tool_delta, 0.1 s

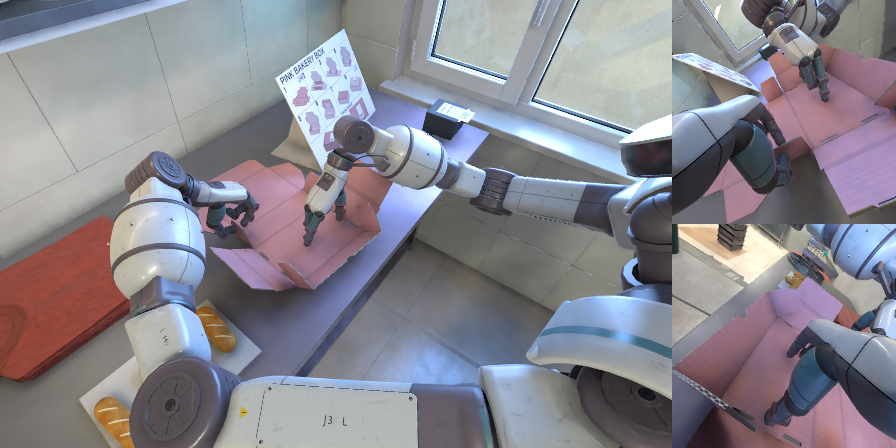R 0 717 649, -1 100 0, -66 -1 -75, 70, tips 21 -5 153, 20 117 155, 9 54 91. L -210 695 622, 10 99 0, -68 7 -73, 5, tips 24 -38 133, 27 -73 135, 9 -54 93. Camera 738, 3 73 68, 100 -4 0

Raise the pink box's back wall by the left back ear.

R500500517498501499497t500504501i501501500m500500499 L498500502500500500495t500496500i500505500m500500499
